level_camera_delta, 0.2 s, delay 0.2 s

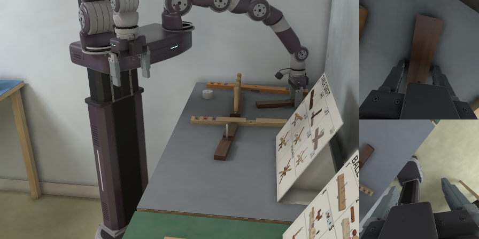R -159 402 1205, 0 100 0, -77 0 -64, 94. L 486 722 1745, 1 100 0, 6 0 -100, 62. Base. Camera 739, -2 41 91, 100 4 0

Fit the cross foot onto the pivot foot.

R500500500 L500498500500500500468 B500500500
